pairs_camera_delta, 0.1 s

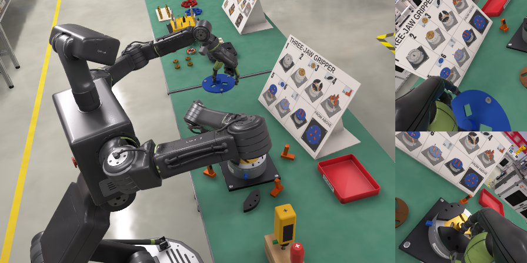R 120 72 1346, 12 77 63, 97 -22 8, 20, tips 16 23 124, 16 70 125, 6 45 62, -10 43 56, -22 42 51. L 110 -201 1579, -4 76 65, -99 -13 9, 48, tips 16 -4 125, 15 -90 126, 6 -45 63, -10 -43 56, -22 -42 51. Base. Camera 1003, -12 -77 -63

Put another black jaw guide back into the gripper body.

R: position x=+0 y=+3 z=+2 rotation rx=+0.1 ry=+0.0 rz=+0.0 grip=-15 thumb thumb_x=+1 thumb_y=+13 thumb_z=-3 index index_x=+1 index_y=-12 index_z=-3 middle middle_x=+0 middle_y=+0 middle_z=+0 ring ring_x=+0 ring_y=-1 ring_z=+0 little little_x=+1 little_y=-1 little_z=+0 | L: position x=+0 y=-1 z=-1 rotation rx=+0.1 ry=-0.1 rz=+0.1 grip=-15 thumb thumb_x=+0 thumb_y=-20 thumb_z=-1 index index_x=+1 index_y=+21 index_z=-1 middle middle_x=+0 middle_y=+0 middle_z=+0 ring ring_x=+0 ring_y=+0 ring_z=+0 little little_x=+1 little_y=+1 little_z=+0 | base forward=+0 left=+0 turn_left=+0.0
